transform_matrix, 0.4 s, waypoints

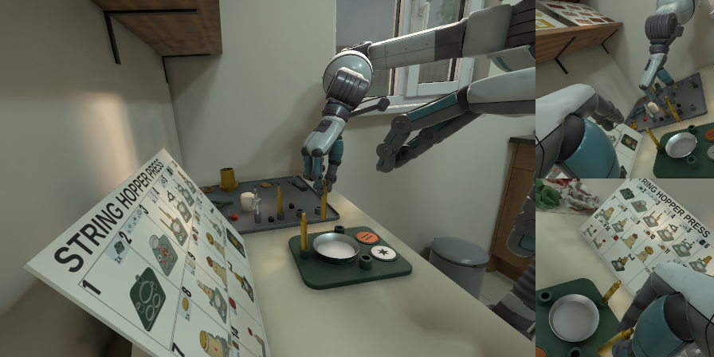R 602 -113 138, 0 0 -100, 81 59 0, 2, tips 21 41 153, 25 70 155, 9 56 79. L 536 192 233, 26 -36 -90, -51 73 -44, 119, tips 21 14 152, 30 -130 154, 6 -130 154. Base. Camera 742 435 344, -1 -95 -30, -100 4 -7
right matrix: -0.586 0.810 0.004 0.602 0.810 0.586 -0.002 -0.113 -0.004 0.002 -1.000 0.138; gripper: 0.002; thumb: 0.021 0.041 0.153; index: 0.025 0.070 0.155; middle: 0.009 0.056 0.079
left matrix: -0.818 -0.514 0.257 0.536 -0.575 0.734 -0.362 0.192 -0.003 -0.444 -0.896 0.233; gripper: 0.119; thumb: 0.021 0.014 0.152; index: 0.030 -0.130 0.154; middle: 0.006 -0.130 0.154
base: 0.000 0.000 0.000

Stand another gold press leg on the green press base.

right matrix: -0.710 0.704 0.005 0.565 0.704 0.710 -0.006 -0.002 -0.008 -0.001 -1.000 0.138; gripper: 0.000; thumb: 0.023 0.049 0.151; index: 0.026 0.060 0.152; middle: 0.009 0.055 0.080
left matrix: -0.818 -0.513 0.258 0.536 -0.575 0.733 -0.363 0.192 -0.003 -0.446 -0.895 0.234; thumb: 0.021 0.013 0.152
